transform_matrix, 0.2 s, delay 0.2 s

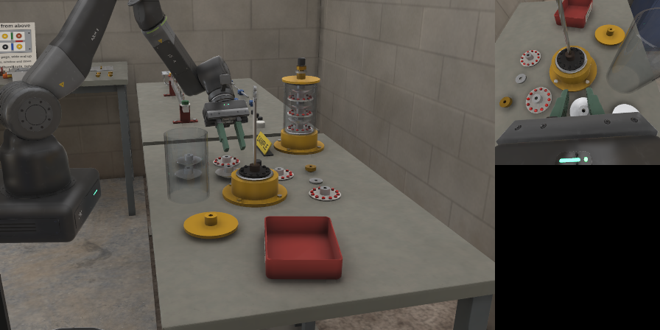R 520 112 90, 22 -67 -71, -95 -31 0, 33. Base. Camera 527 -1110 475, 2 94 -34, 100 -2 0
matrix: 0.222 -0.949 0.223 0.520 -0.671 -0.314 -0.671 0.112 0.707 0.000 -0.707 0.090; gripper: 0.033
base: 0.000 0.000 0.000

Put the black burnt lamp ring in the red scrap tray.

matrix: 0.218 -0.950 0.224 0.557 -0.671 -0.312 -0.672 0.043 0.708 -0.004 -0.706 0.107
